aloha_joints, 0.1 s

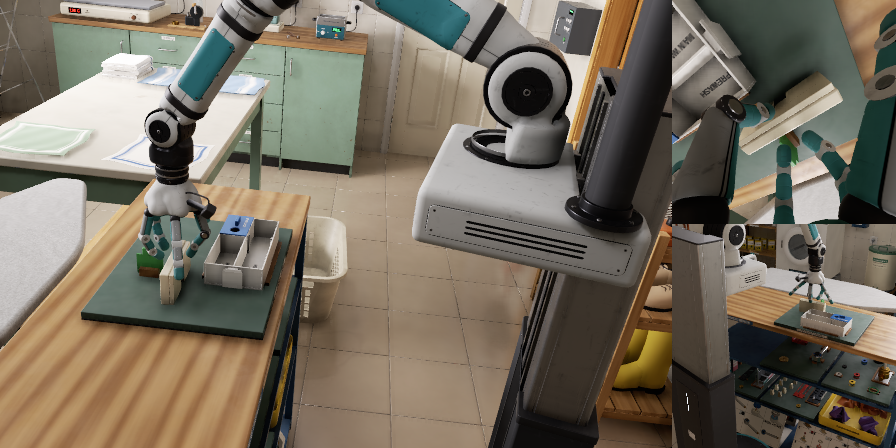R joints -2 58 88 0 34 -15, 639 25 982, 0 0 -100, 96 29 0, 43, tips 0 -29 147, 113 -37 129, 17 24 147, -17 24 146, -113 -37 129. Torso joints 929. Camera 79 922 1582, 23 -86 -45, -95 -30 9
[-0.042, 1.017, 1.536, 0.002, 0.587, -0.253, 0.27, 0.000, -0.029, 0.147, 0.113, -0.037, 0.129, 0.017, 0.024, 0.147, -0.017, 0.024, 0.146, -0.113, -0.037, 0.129, 0.929]

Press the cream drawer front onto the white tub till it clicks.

[-0.042, 1.051, 1.517, 0.002, 0.571, -0.251, 0.21, 0.000, -0.025, 0.147, 0.112, -0.036, 0.130, 0.014, 0.020, 0.147, -0.014, 0.020, 0.146, -0.113, -0.037, 0.129, 0.930]
